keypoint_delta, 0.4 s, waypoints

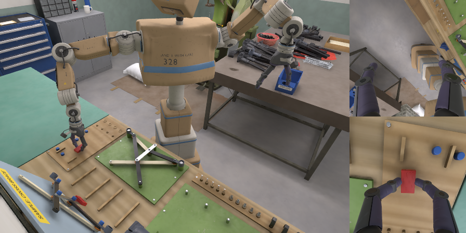R -488 866 827, -8 99 -11, -85 0 53, 24, tips 0 -20 145, 0 21 146. L 436 455 828, 0 100 0, -97 0 -24, 126, tips 0 75 146, 0 -74 147. Base. Camera 900, 2 61 79, 100 -3 0

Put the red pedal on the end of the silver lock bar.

R623464510507501515523501474t500520491i500469486 L501500500499500500499501500 B500500500
